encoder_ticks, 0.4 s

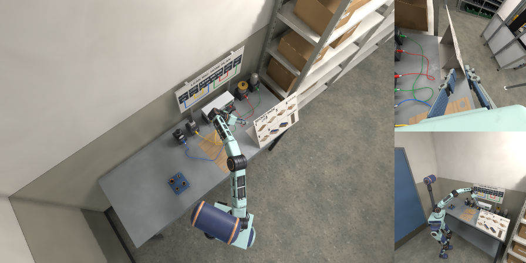R joints -16 51 29 55 -70 95 68, 675 120 1197, 32 -70 -64, -52 -69 49, 28. Torso joints 430. Base. Camera -65 136 2737, 35 17 -92, 31 -95 -6
1863,2625,2381,2671,1248,3128,2823,28,430,0,0,2048

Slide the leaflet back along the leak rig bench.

1863,2625,2381,2669,1248,3129,2822,28,430,77,-56,2050
